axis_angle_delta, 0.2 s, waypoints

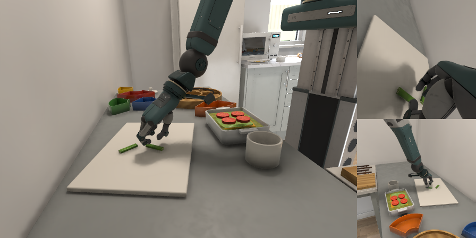R 718 30 30, 16 -24 -96, 93 37 6, 11, tips 17 28 106, 18 66 108, 6 43 75. Base. Camera 858 515 283, -39 -85 -36, -90 43 -4

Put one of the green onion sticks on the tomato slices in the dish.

position: 0.0 0.0 -0.7; rotation: 0.13 0.99 0.00 1.1; gripper: 1.1; thumb: 0.0 0.0 0.0; index: -0.1 0.0 -0.1; middle: 0.0 0.0 0.0
